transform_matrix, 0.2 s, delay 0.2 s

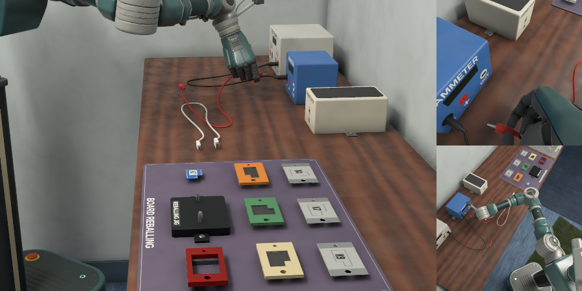R 335 -605 51, 52 -6 -85, -66 -66 -36, 1, tips 18 34 106, 18 57 109, 7 44 66, -10 41 59, -22 40 54. Base. Camera -1244 -1471 536, 79 49 -35, 53 -85 0
matrix: 0.544 -0.658 0.521 0.335 -0.747 -0.662 -0.056 -0.605 0.382 -0.359 -0.852 0.051; gripper: 0.001; thumb: 0.018 0.034 0.106; index: 0.018 0.057 0.109; middle: 0.007 0.044 0.066; ring: -0.010 0.041 0.059; little: -0.022 0.040 0.054
base: 0.000 0.000 0.000

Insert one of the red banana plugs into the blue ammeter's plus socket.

matrix: 0.398 -0.748 0.531 0.360 -0.821 -0.549 -0.158 -0.640 0.410 -0.373 -0.832 0.030; gripper: 0.000; thumb: 0.019 0.039 0.105; index: 0.019 0.053 0.107; middle: 0.007 0.044 0.067; ring: -0.010 0.042 0.059; little: -0.021 0.041 0.053
